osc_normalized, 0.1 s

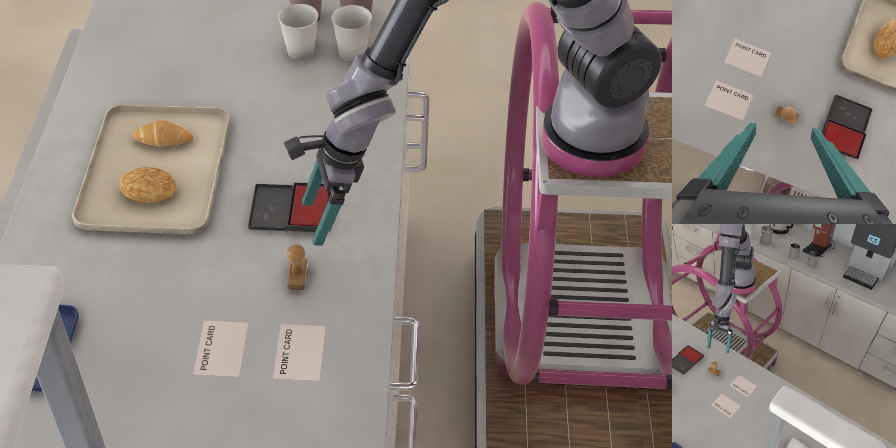R 450 -565 152, 9 -32 -94, -96 -28 0, 80. Camera 1691 -385 1484, -68 -8 -73, -8 100 -3

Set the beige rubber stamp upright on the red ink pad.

[-0.008, -0.035, -0.071, 0.000, 0.000, 0.000, -1.00]
